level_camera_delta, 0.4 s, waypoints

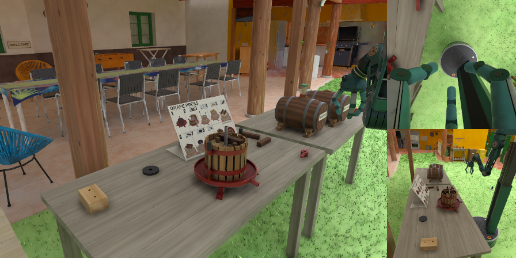R 628 308 1028, 0 100 0, 61 0 -79, 55, tips 0 -36 152, 31 18 153, -31 18 153. Base. Camera 619, 0 34 94, 100 1 0

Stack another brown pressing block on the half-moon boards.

R499501503500500500501t500500500i500500500m500500500 B567500500
